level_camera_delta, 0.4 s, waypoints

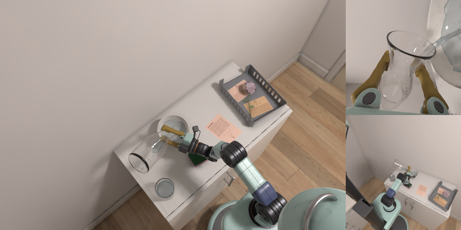R -99 1034 452, -91 -7 40, -21 93 -31, 53. Camera 1965, -5 88 46, 100 6 0

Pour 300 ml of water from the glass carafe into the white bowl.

R502497502493500505491
